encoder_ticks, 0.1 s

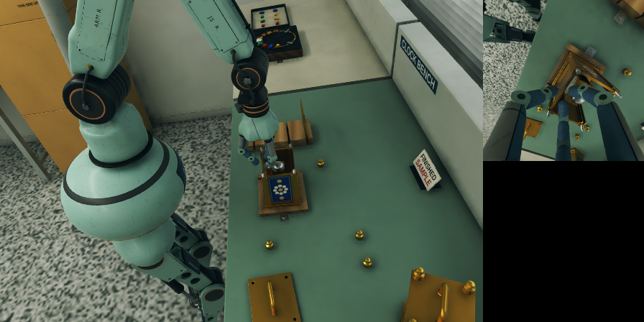R joints 27 22 132 1 23 -8, 309 -166 134, -3 -1 -100, 94 -35 -2, 20, tips 0 -19 147, 15 9 146, -16 9 146. Torso joints 322. Base. Camera 121 -826 755, 15 73 -66, 93 -34 -17
2356,2298,3555,2063,2312,1962,20,0,-19,147,15,9,146,-16,9,146,322,0,0,2048

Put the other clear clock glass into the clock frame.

2330,2260,3535,2058,2372,1993,21,0,-19,146,15,9,146,-15,9,146,322,0,0,2048
